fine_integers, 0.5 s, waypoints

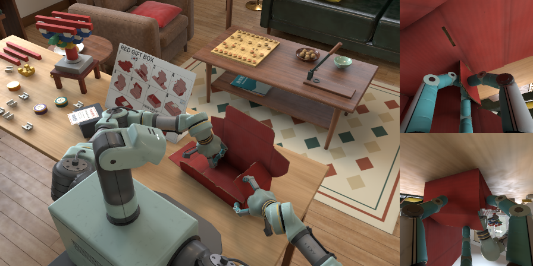R 474 -53 821, 45 71 -55, -59 70 42, 82, tips 0 -48 147, 43 26 146, -43 25 147. L 576 154 776, 35 -8 -93, 1 100 -8, 0, tips 0 10 131, 6 -5 132, -4 -5 132. Base. Camera -249 -412 1806, 59 46 -67, 62 -79 0
47414,-5343,82103,-5474,22199,8541,8250,0,-4815,14698,4315,2562,14625,-4287,2458,14673,57593,15368,77642,-22,27798,-1159,13,0,1020,13084,584,-473,13178,-449,-467,13166,0,0,0

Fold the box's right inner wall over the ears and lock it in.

48442,-5427,82033,-5476,22214,8538,8243,0,-4849,14700,4377,2398,14740,-4276,2405,14654,57674,15506,76663,53,28033,-1157,1089,0,-580,11980,-1406,840,11064,1453,952,11052,-14,39,1
